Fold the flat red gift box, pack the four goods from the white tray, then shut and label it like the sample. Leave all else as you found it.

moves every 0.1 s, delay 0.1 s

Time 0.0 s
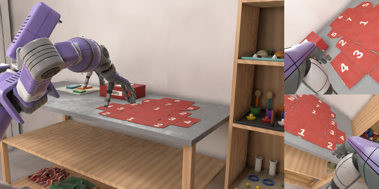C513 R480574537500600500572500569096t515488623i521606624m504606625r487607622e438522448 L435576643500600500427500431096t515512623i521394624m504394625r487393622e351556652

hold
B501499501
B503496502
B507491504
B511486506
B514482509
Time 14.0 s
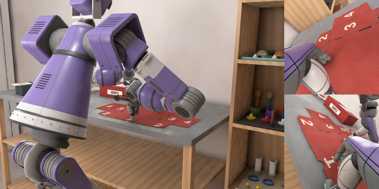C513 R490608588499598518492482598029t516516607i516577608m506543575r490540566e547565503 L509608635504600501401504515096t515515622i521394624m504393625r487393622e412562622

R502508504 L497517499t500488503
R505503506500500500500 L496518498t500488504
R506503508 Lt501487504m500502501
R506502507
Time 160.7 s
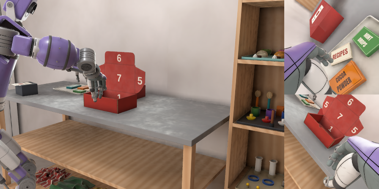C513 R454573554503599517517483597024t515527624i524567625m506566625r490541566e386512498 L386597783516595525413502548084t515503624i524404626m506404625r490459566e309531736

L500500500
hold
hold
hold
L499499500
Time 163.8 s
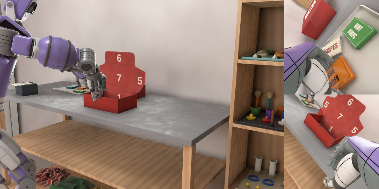C513 R454573554503599517517483597024t515527624i524567625m506566625r490541566e386512498 L386606783517595526413502549056t515489624i524418626m506419626r490459566e312537735

Lt500494500i500501500m500503500r500500499
Lt500487499i500503499m500507499r500500497
Lt501483498i499506499m500508498
Lr500500497
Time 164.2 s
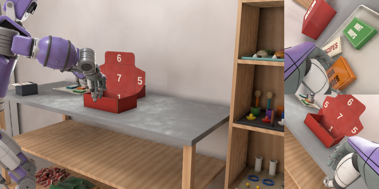C513 R454573554503599517517483597024t515527624i524567625m506566625r490541566e386512498 L386606783517595526413502549055t515489624i524419625m506419625r490459565e312537735

Lt501485498i499508499m500509498r500500497
hold
Lr500500497
L500499501r500499497
L500493500
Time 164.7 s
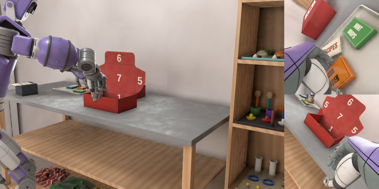C513 R454573554503599517517483597024t515527624i524567625m506566625r490541566e386512498 L386606783517595526413502549053t515487624i523419625m507419625r490459561e312537735

L501483499i500508500r500499497
L502462494
L503445486
L503443474499499501500r500499499
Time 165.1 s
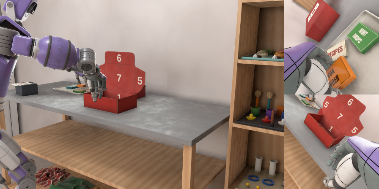C513 R454573554503599517517483597024t515527624i524567625m506566625r490541566e386512498 L387598782517595526413502549053t515487624i524420625m507420625r490458557e308532735

L505451462499499502500
L506468448499499503500
L506487438498499504500
L505497434497499504500
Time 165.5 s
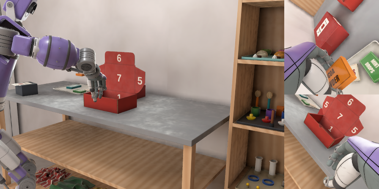C513 R454573554503599517517483597024t515527624i524567625m506566625r490541566e386512498 L389577766514595526412499547053t515487624i524420625m507420625r490457556e298518735

L506499433497500503500
L506499433497500503500
L506499431497499504500
L506498432497499504500
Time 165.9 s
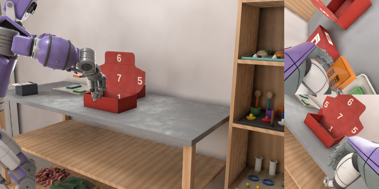C513 R454573554503599517517483597024t515527624i524567625m506566625r490541566e386512498 L392576737508597524412496547053t515487624i524420626m507420625r490457556e296514734

L506499433498499504500e519520505
L507499434498499504500e529528504
L509498435498499504500e540535502
L513500435499499505500
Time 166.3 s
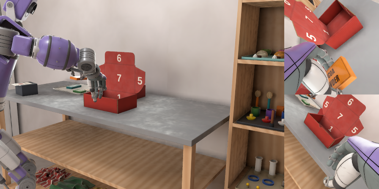C513 R454573554503599517517483597024t515527624i524567625m506566625r490541566e386512498 L395575708502598521411492546053t515487624i524420626m507420625r490457556e304523736

L521500436501499503500
L532500443503499495500
L541500449504499488500
L548500457503499489500
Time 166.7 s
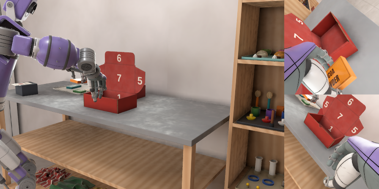C513 R454573554503599517517483597024t515527624i524567625m506566625r490541566e386512498 L405575681501597523411490544053t515487624i524420626m507420625r490457556e332542732

L554501464502500493500
L558502466501500496500
L560502467500500497500e550503464
L558503469500501498500e544497464
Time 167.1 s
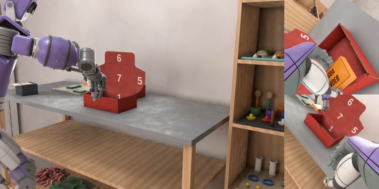C513 R454573554503599516517483597024t515527624i524567625m506566625r490541566e386512498 L429576664511596527409499542053t515487624i524420626m507420625r490457556e358552718

L557506471500501498500e539497462
L550521475e527504465
L540539480500500498500e516512469
L521554490e500520481
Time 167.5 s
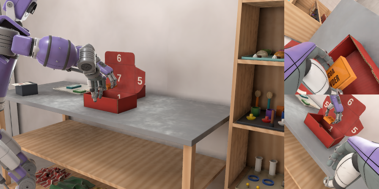C513 R454573554503599517517483597024t515527624i524567625m506566625r490541566e386512498 L454580652513595527410500543053t515487624i524420626m507420625r490457556e375551702

L507562498
L500546502
L499527502
L500515502
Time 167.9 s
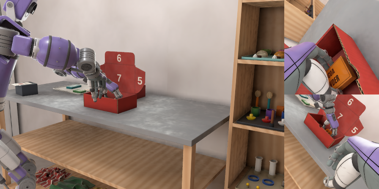C513 R454573554503599517517483597024t515527624i524567625m506566625r490541566e386512498 L460602649514595527409501542053t515487624i524420626m507420625r490457556e374559695

L500510501
hold
hold
hold
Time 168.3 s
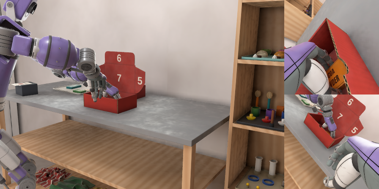C513 R454573554503599517517483597024t515527624i524567625m506566625r490541566e386512498 L460606649515595527410502543053t515487624i524420625m507420625r490457556e373561694

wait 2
Lt501492500i499504500m500504500
Lt500501500i500501500m500501500
L500500501i500499500m500499500
L500499501t500501500i500498500m500498500
Lt500501500i500497500m500497500
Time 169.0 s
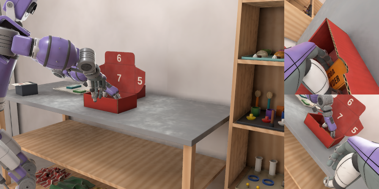C513 R454573554503599517517483597024t515527624i524567625m506566625r490541566e386512498 L460606649515595527410502543056t515490624i524419626m507419625r490457556e373561695

L500494500t500502500i500497500m500497500
L500471499t500507500i500492500m500492500r500501504
L499447500t500509500i500490500m500490500r500501505
L493438504r500501505e510474514
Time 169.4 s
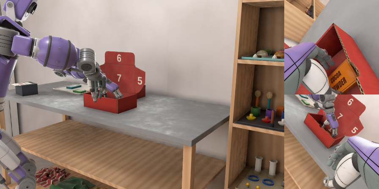C513 R454573554503599517517483597024t515527624i524567625m506566625r490541566e386512498 L460597649515595527410502543066t515494624i524413626m507413625r490458558e374559696

L483442509r500501505
L466461518502500501500r500501505
L450480527503500502500r500501504
L442494531503500502500
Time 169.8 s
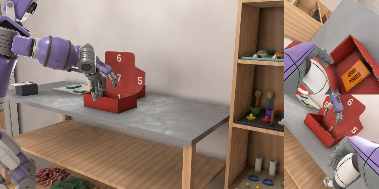C513 R454573554503599517517483597024t515527624i524567625m506566625r490541566e386512498 L449576655515595529410501543078t515499624i524407626m507407625r490459565e374551704

L439499533503500502500
L440502532503500502500e454495537
L442502532502500504500
L445501535499500513500
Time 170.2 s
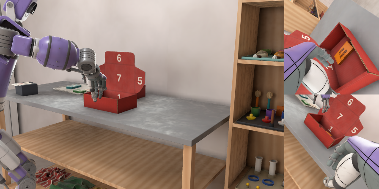C513 R454573554503599517517483597024t515527624i524567625m506566625r490541566e386512498 L422575668513594532410498543078t515500624i524407626m507407625r490460566e355550720

L452501538496500520500
L458501548495500515500
L465501555495500506500
L470501561497500500500
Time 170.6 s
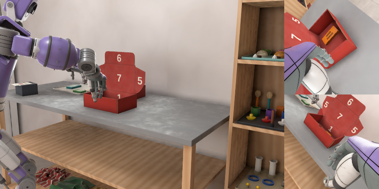C513 R455573554503599517517483597024t515527624i524567625m506566625r490541566e386512498 L401575686495596527412483544078t515500624i524407626m507407625r490460566e333541732

L475501564500500497500
L479501564502500496500
L481501565502501495500
L481501564502501495500
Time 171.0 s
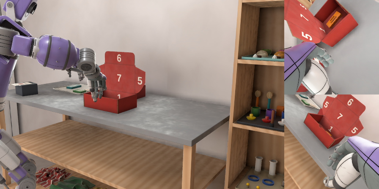C513 R454573554503599517517483597024t515527624i524567625m506566625r490541566e386512498 L390576714500596527412487545078t515500624i524407626m507407625r490460566e302521736

L480501564502500495500e473467489
L480501565502500495500
L481501566502501494500
L480502565502501495500
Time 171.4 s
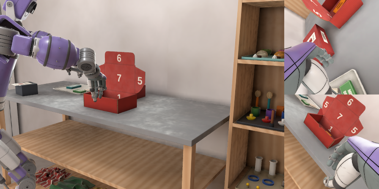C513 R454573554503599517517483597024t515527624i524567625m506566625r490541566e386511498 L381576742508595529411493545078t515500624i524407626m507407625r490460566e288506731

L480500564502501495500
L480501564502501495500
L481503563503501495500
L482514558502501496500
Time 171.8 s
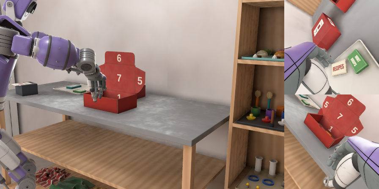C513 R454573554503599517517483597024t515527624i524567625m506566625r490541566e386511498 L371577771515594532411499546078t515500624i524407626m507407625r490460566e286506730

L483529552502501497500
L486546539
L489553524
L493536511501500500500
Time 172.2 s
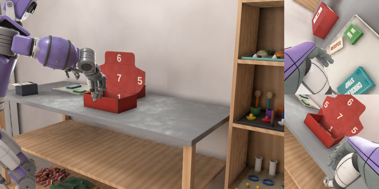C513 R454573554503599517517483597024t515527624i524567625m506566625r490541566e386511498 L364591790520592533412502547078t515500624i524407626m507407625r490460566e295516734

L498513503
hold
hold
L499510500
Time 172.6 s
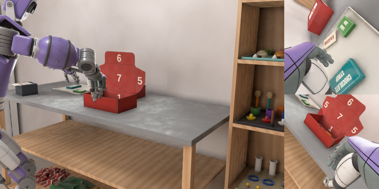C513 R454573554503599517517483597024t515527624i524567625m506566625r490541566e386511498 L363597792520592533412502547078t515500624i524407626m507407625r490460566e299521735

L499519499
L500521499
L500516500
L500509500
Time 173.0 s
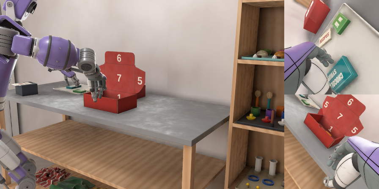C513 R454573554503599517517483597024t515527624i524567625m506566625r490541566e386511498 L363605792520592533412502547078t515500624i524407626m507407625r490460566e301524735

hold
hold
Lt500497500i500502500m499503500
Lt500494500i500504500m499505500
hold
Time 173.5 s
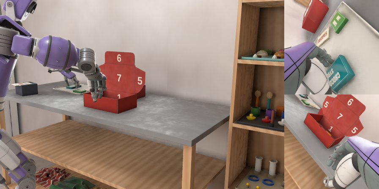C513 R454573554503599517517483597024t515527624i524567625m506566625r490541566e386511498 L363606792520592533412502547076t516498624i524407626m506408625r490460566e302525735

Lt499495500i500505500m500505500
Lt499495500i500505500m500505500
Lt500495500i500505500m500505500
Lt500495500i500505500m500505500
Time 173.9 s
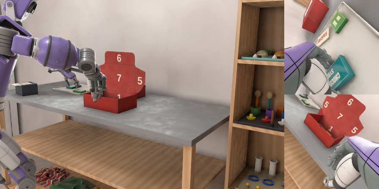C513 R454573554503599517517483597024t515527624i524567625m506566625r490541566e386511498 L363606792520592533412502547064t515492624i524411625m506415625r490460566e302525735

Lt500496500i500505500m500505500
Lt500496500i500505500m500505500
Lt500496500i500505500m501500500
Lt500501500i500505500m500499500
Li500505500
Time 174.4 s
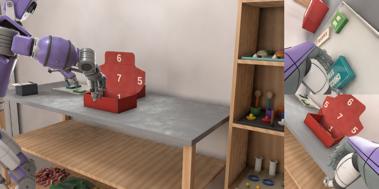C513 R454573554503599517517483597024t515527624i524567625m506566625r490541566e386511498 L363606792520592533412502547055t515487624i523415625m506419626r490460566e302525735

Li500505500
Li500505500
Li500505500
hold
Li501505500
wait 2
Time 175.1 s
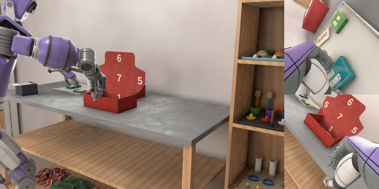C513 R454573554503599517517483597024t515527624i524567625m506566625r490541566e386511498 L363606792520592533412502547055t515489624i523419625m506418626r490460566e302525735

Li500505500
hold
Li500505500
Lt500499500i500501500m500501500
Lt500493500i500503500m500503500r500500499
Lt501487499i500506499m500506499r500500497
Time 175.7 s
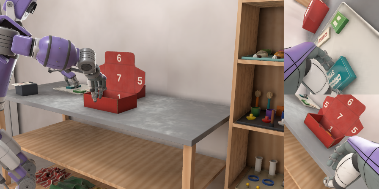C513 R454573554503599517517483597024t515527624i524567625m506566625r490541566e386511498 L363606792520592533412502547055t515489624i524420626m506418626r490460566e302525735

Lt501485498i499508499m500507498
Li499509499r500500497
Lt500486499i499511499m500508499r500500497
Lm500508499
Lr500500497
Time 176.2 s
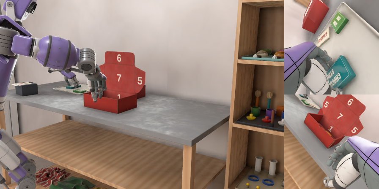C513 R454573554503599517517483597024t515527624i524567625m506566625r490541566e386511498 L363606792520592533412502547050t515485624i523420625m506420625r490460562e302525735

Lt501486498i500510499r500499497
L499500501
L500494501r500499497
L501485499
